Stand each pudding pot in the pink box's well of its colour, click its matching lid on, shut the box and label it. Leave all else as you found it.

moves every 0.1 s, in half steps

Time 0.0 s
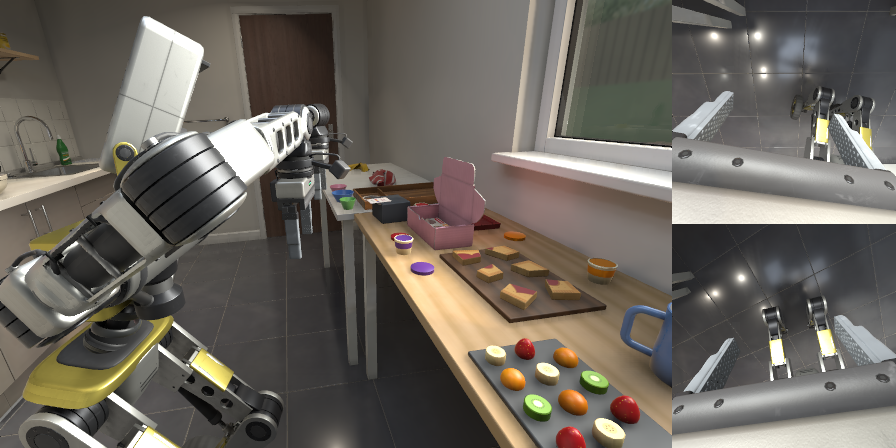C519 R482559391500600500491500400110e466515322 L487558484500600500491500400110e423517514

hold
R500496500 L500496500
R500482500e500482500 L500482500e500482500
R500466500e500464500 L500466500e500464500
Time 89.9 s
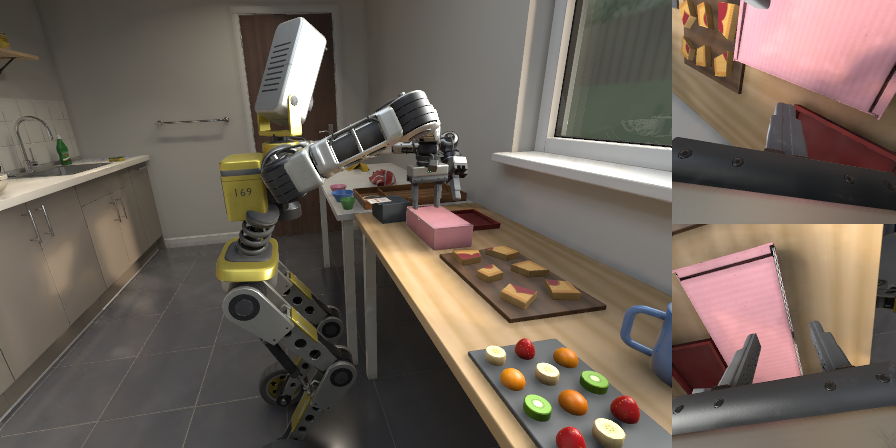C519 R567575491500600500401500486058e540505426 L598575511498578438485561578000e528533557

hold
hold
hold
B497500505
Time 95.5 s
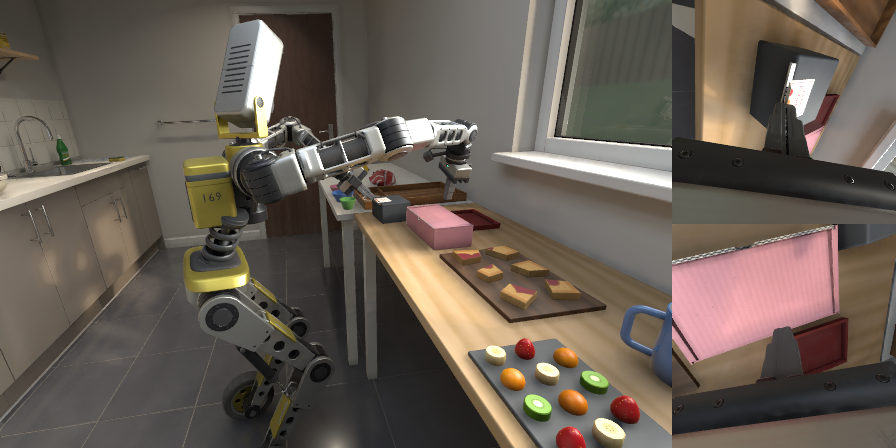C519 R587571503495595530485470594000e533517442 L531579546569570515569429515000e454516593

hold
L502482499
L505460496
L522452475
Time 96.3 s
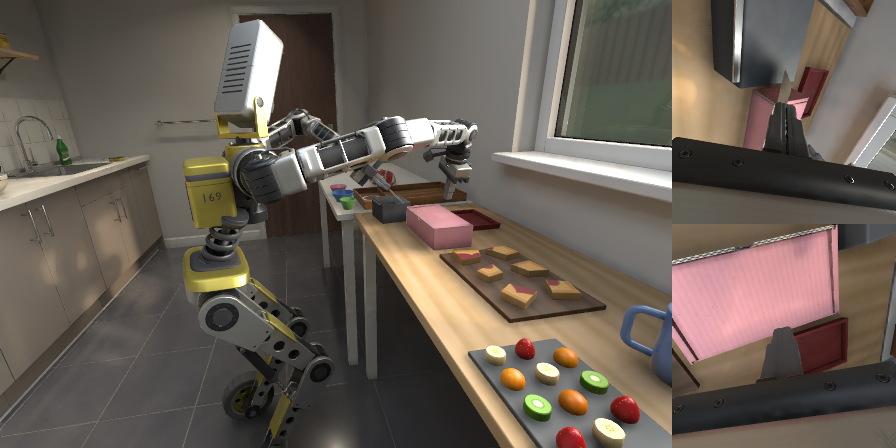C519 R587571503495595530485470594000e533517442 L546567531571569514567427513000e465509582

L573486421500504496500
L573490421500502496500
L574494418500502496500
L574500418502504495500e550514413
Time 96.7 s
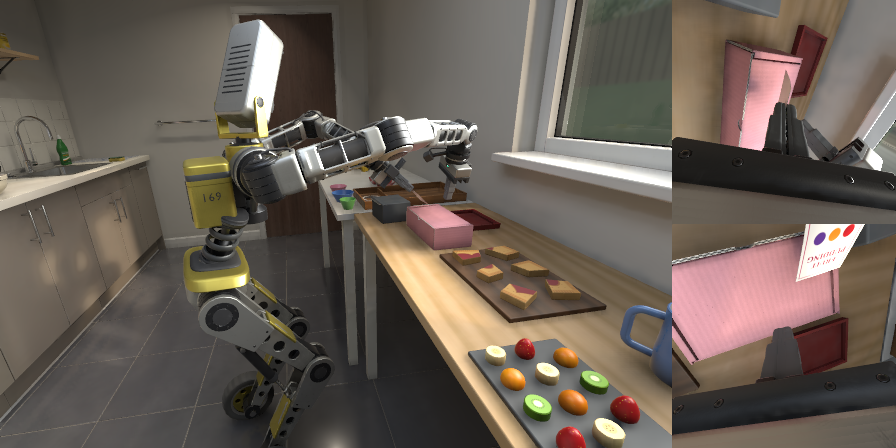C519 R587571503495595530485470594000e533517442 L562565513573567513566425512000e479511565

L571504422502504495500e543518412
L560506433500504496500e532520423
L549506446e522524440
L528504473500502496500e513518468
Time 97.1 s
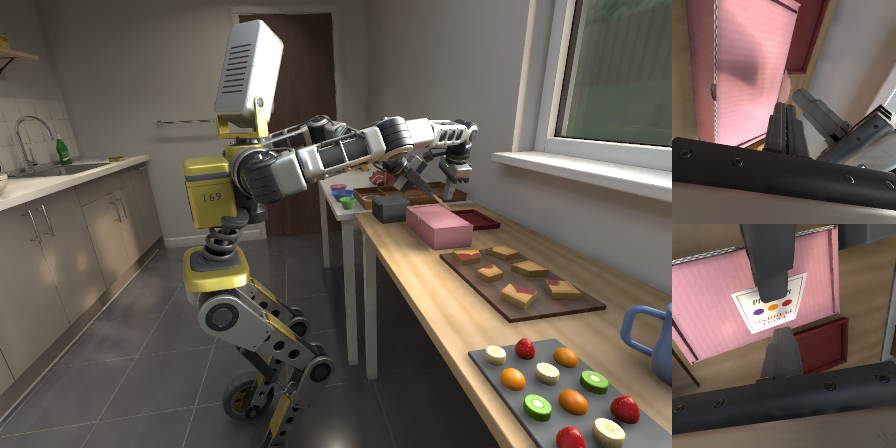C519 R587571503495595530485470594000e533517442 L575566499575565512564424510000e487516547

L509502492e503506492
L501500502
L501500502500500500500
L501500502
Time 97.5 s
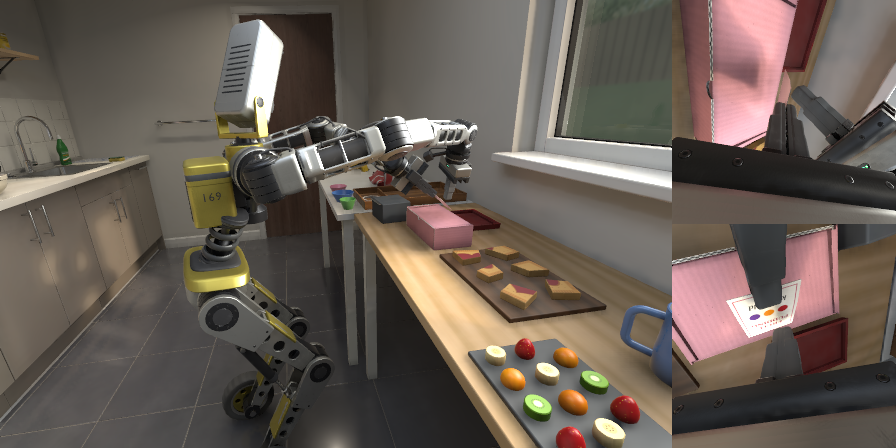C519 R587571503495595530485470594000e533517442 L575566499576564512563423510000e487516546

L500502500
L501516502
L500530504500502500500
L497532503
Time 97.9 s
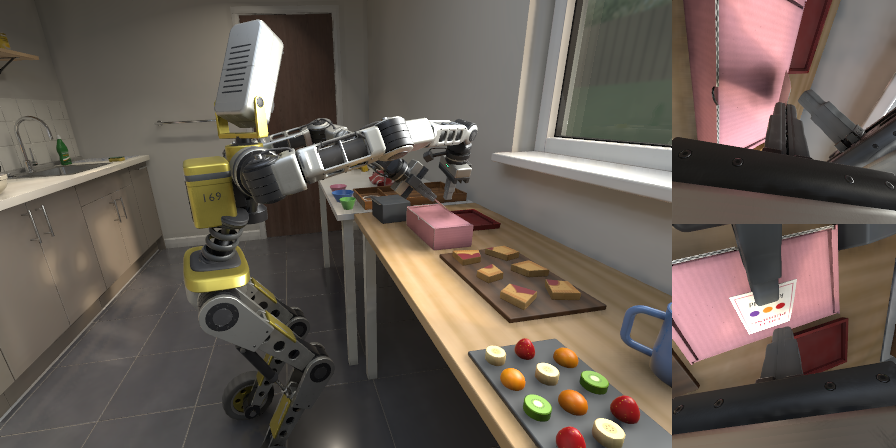C519 R587571503495595530485470594000e533517442 L575571500576564511563423509000e488518546

L494526501
L492522497
R498504501 L490520498
R493522499 L489520500
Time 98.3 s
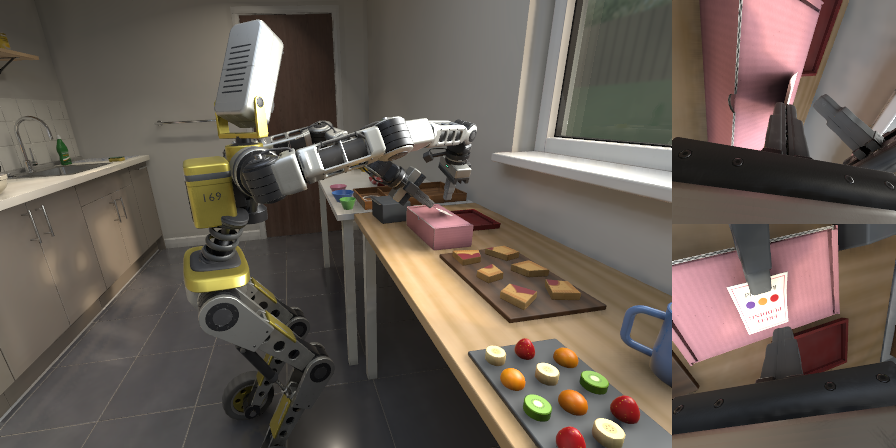C519 R586572503495595530485469594000e533517442 L573575499576564511563423509000e488520547

R486542497500502500500 L489520500
R486546497 L490520498
R489540500 L493518499
R496532500 L496512500
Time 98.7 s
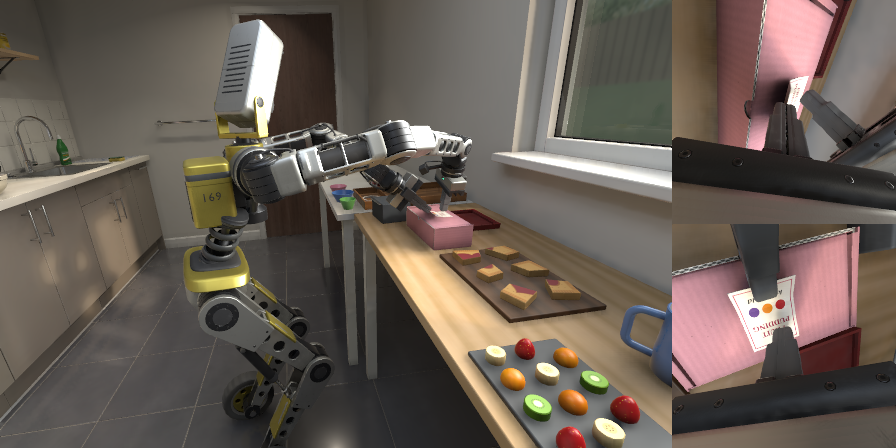C519 R584581503495595530486469594000e534519438 L571580499576564511563423509000e488522548

R497526499
R499514498
hold
R500508500
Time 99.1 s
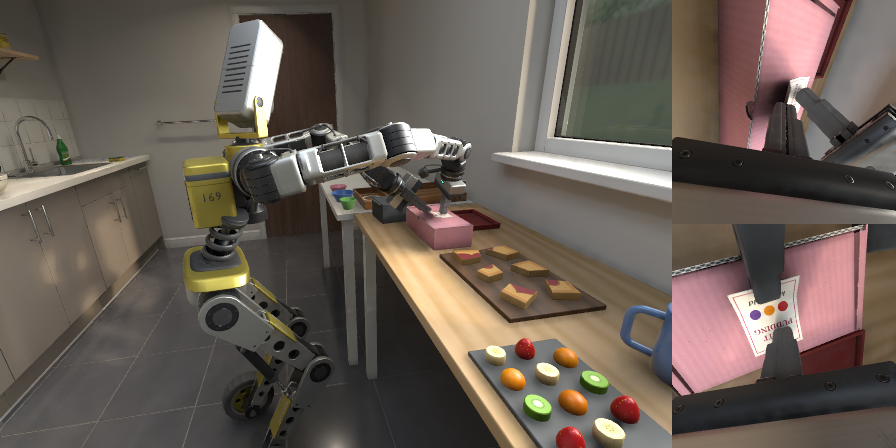C519 R584583503496595531486469594000e534520437 L571580499576564511563423509000e488522548

hold
L497500499500500500510
L497500499500500500509
hold
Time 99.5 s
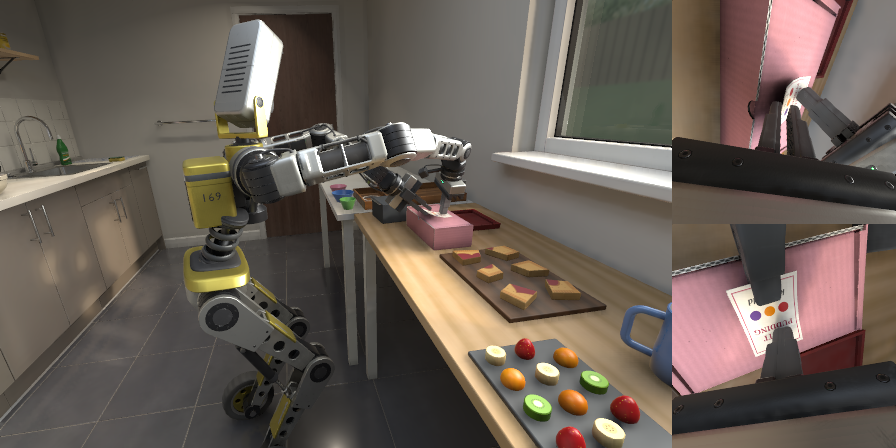C519 R584583503496595531486469594000e534520437 L571580499576564511563423509008e488522548

hold
L500500500
L485496500
L465490500
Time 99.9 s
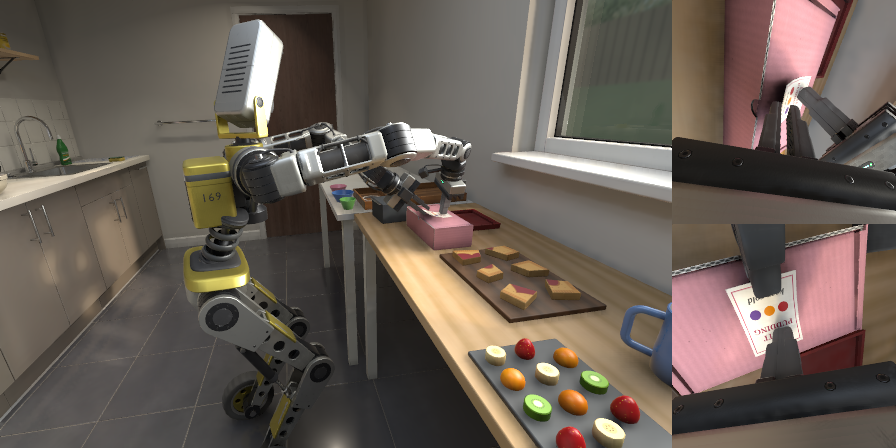C519 R584583503496595531486469594000e534520437 L568579499576564511563423509008e488522548

L451480512
R500506500 L443474529501500502540
R500496500 L436470543501500502540
R496484500 L432466549498500501537e461458562
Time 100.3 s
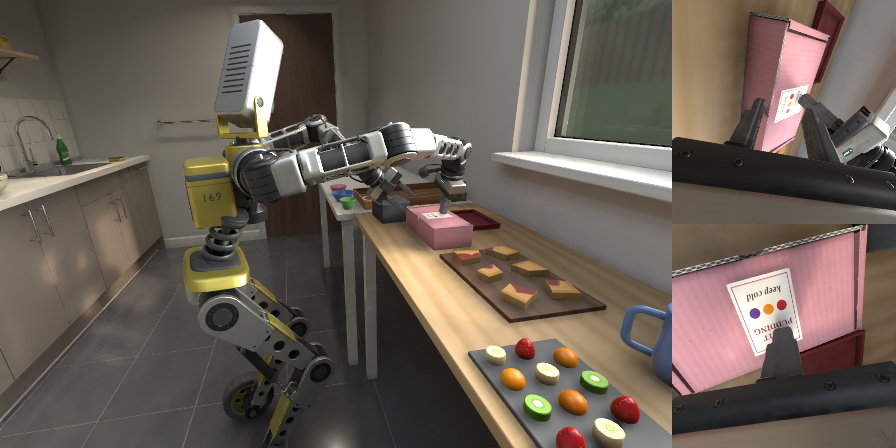C519 R584583503495595530486470594000e534520438 L555573506576564511563423509050e483515558

R475482498 L437468546
R456492493 L451476538
R469514494 L475486522
R490528498 L492496506
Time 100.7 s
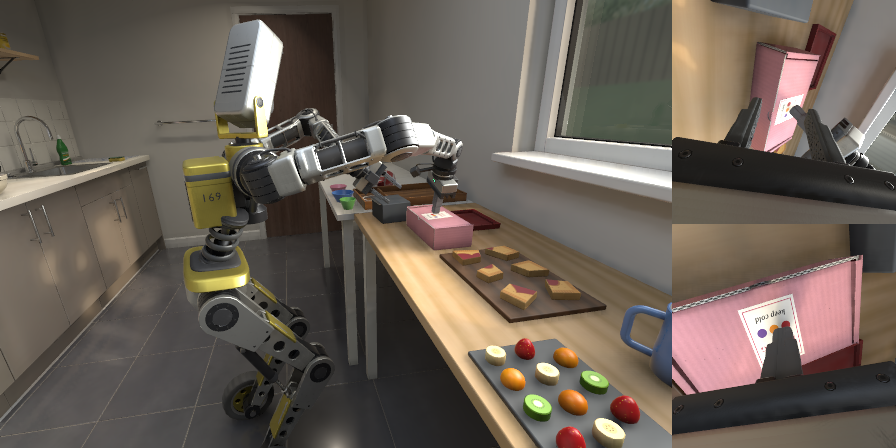C519 R577583502496595530486470594000e533516432 L546568512576564510563423509050e476509568

R500520500
hold
R500496500
R496484500
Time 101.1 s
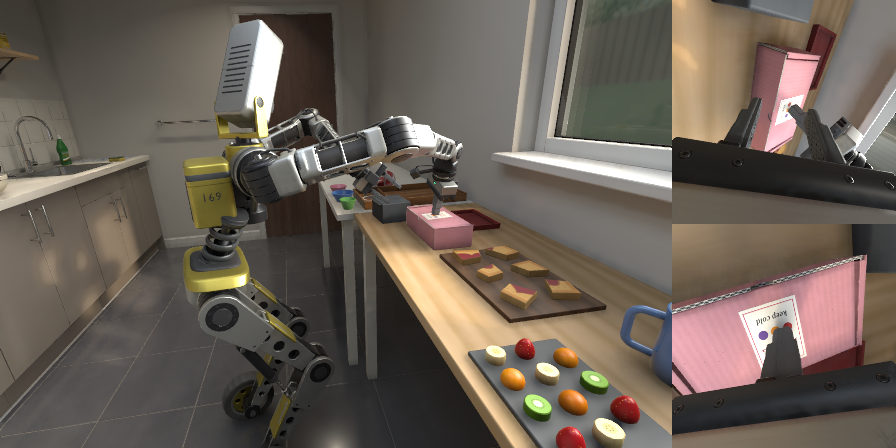C519 R577583502495595530486470594000e534517431 L546568512576564510564423509050e476509568

R473484498e493474483
R455492495
R465512495
R488526498
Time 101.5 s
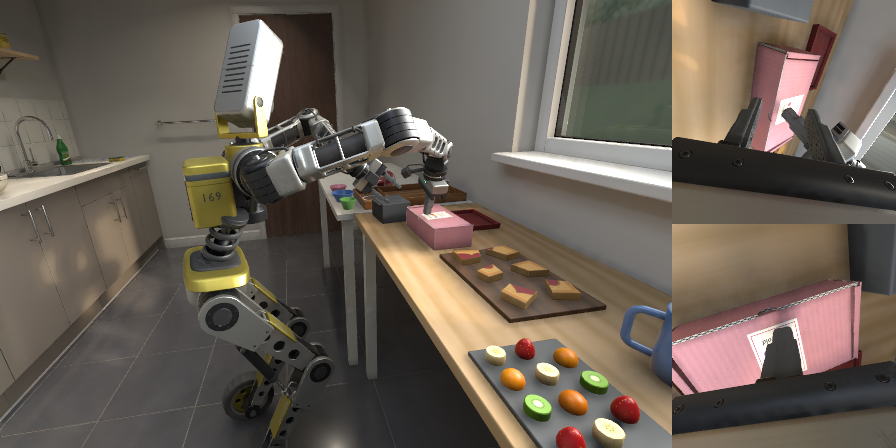C519 R570583501496595530486469594000e532513427 L546568512576564510564423509050e476509568

R500522500
R502506499
R502484499
R501460497
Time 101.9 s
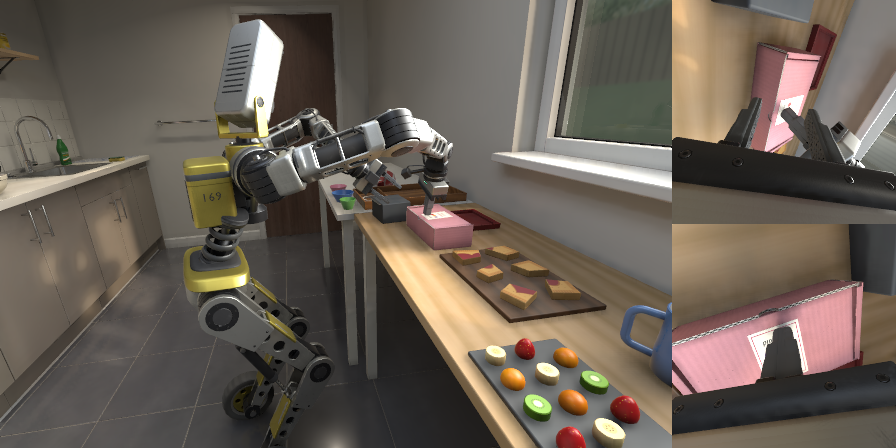C519 R570581501495595530486470594000e532513427 L546569512576564510564423509050e476509568

R498442496
R495440489500500500540
R487446464500500500540
R477454440500500500540
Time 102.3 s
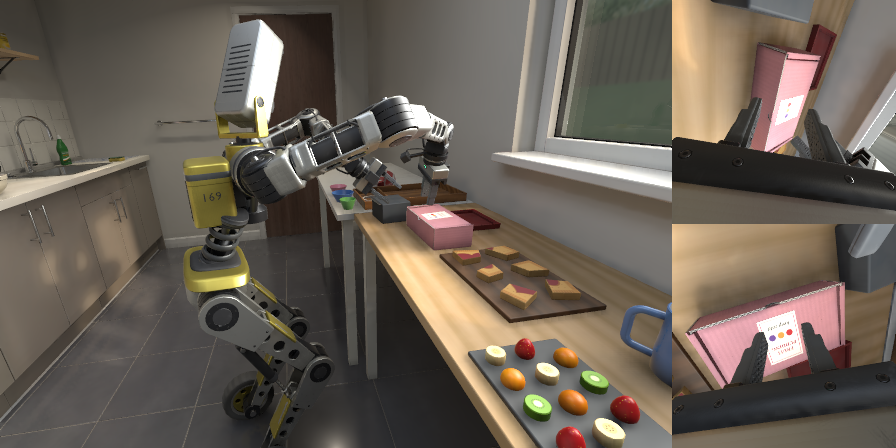C519 R568569495496595530486469594054e530507422 L546568512576564510564423509050e476509568

R470462424500500500520
R469468422
R473474431
R479482446
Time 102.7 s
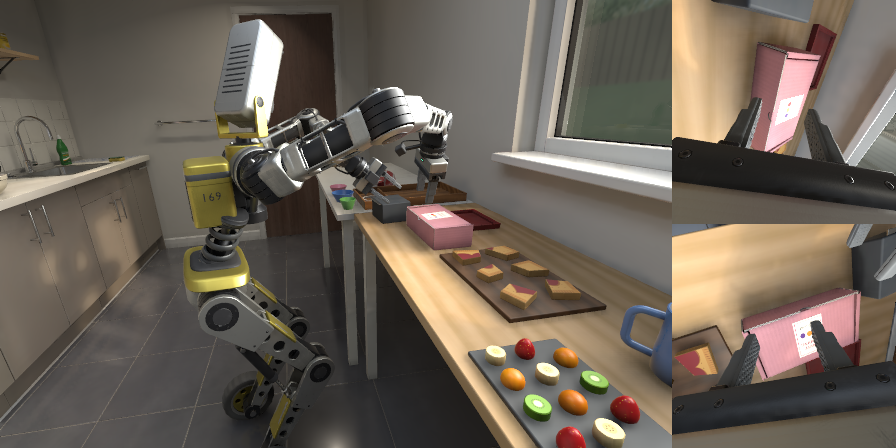C519 R562562479496595531486469594060e524504405 L546568512576564510564423509050e476509568

R489490470e491510469
hold
hold
hold
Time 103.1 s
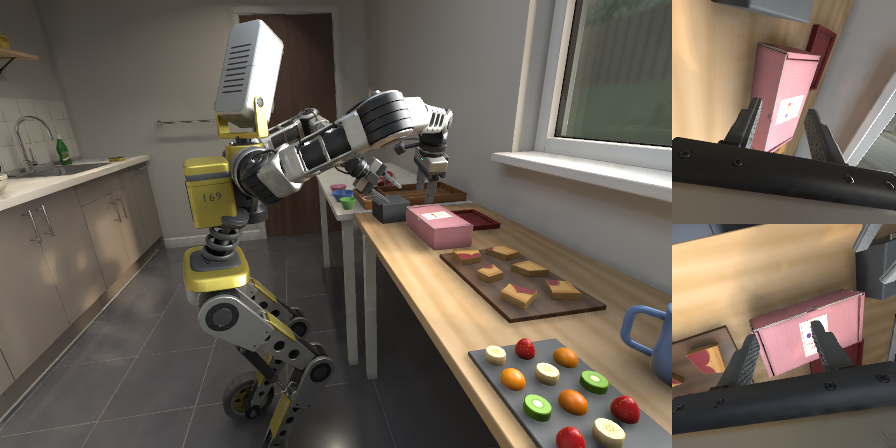C519 R561561477496595530486469594060e523505401 L546568512576564510564423509050e476509568

hold
hold
hold
hold
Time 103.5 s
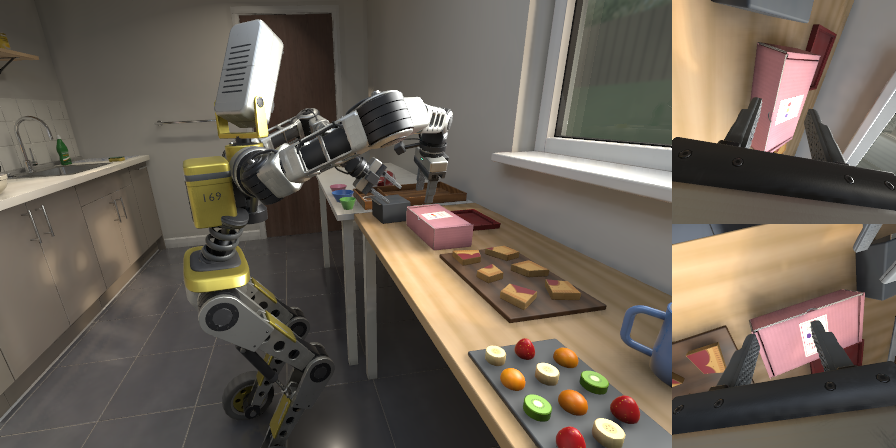C519 R561561477496595530486469594060e523505401 L546568512576564510564423509050e476509568

hold
hold
hold
hold
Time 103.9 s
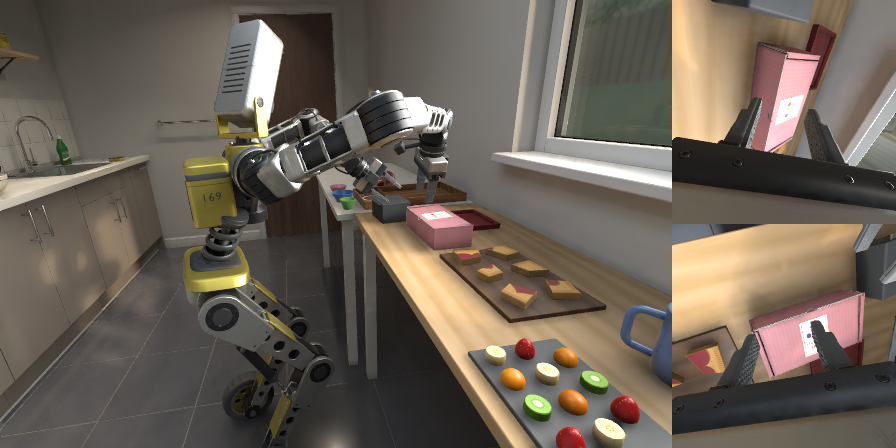C519 R561561477496595530486469594060e523505401 L546568512576564510564423509050e476509568

done
